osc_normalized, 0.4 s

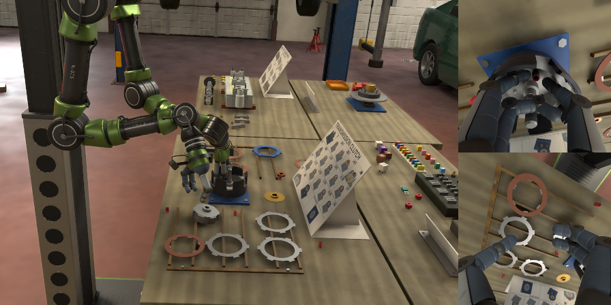R 376 -280 984, 0 0 -100, -50 86 0, 52, tips 0 -35 133, 12 34 134, -12 34 134. L 462 53 876, 7 3 -100, 32 95 5, 0, tips 0 21 147, 12 -14 146, -12 23 97. Base. Camera 420 -1490 1650, 3 92 -40, 100 -1 5

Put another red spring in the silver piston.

[-0.002, -0.005, -0.001, 0.000, 0.000, 0.000, 0.16, 0.000, 0.000, 0.000, 0.000, 0.000, 0.000, 0.000, 0.000, 0.000, -0.002, -0.004, 0.001, 0.000, 0.000, 0.000, 0.96, 0.000, 0.000, 0.000, 0.000, -0.018, 0.011, 0.000, -0.027, 0.010, 0.000, 0.000, 0.000]
